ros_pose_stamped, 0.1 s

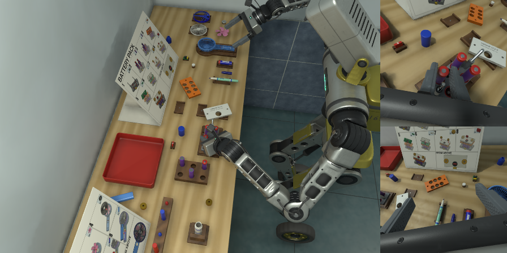R 458 -300 231, 76 30 -57, 37 -93 0, 110. L 502 127 75, 51 -61 -61, -77 -64 0, 22. Base. Camera 428 859 1224, 10 -55 -83, -99 -17 -1
right_pose: {position: {x: 0.4585, y: -0.2996, z: 0.2307}, orientation: {x: -0.870, y: -0.170, z: -0.455, w: 0.086}}
right_gripper: {position: 0.1100}
left_pose: {position: {x: 0.5023, y: 0.1274, z: 0.0751}, orientation: {x: 0.814, y: -0.380, z: 0.398, w: 0.186}}
left_gripper: {position: 0.0221}
base: {forward: 0.0000, left: 0.0000, turn_left: 0.000}

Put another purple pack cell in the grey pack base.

left_pose: {position: {x: 0.5022, y: 0.1273, z: 0.0951}, orientation: {x: 0.816, y: -0.376, z: 0.399, w: 0.185}}
base: {forward: -0.0001, left: 0.0000, turn_left: 0.000}
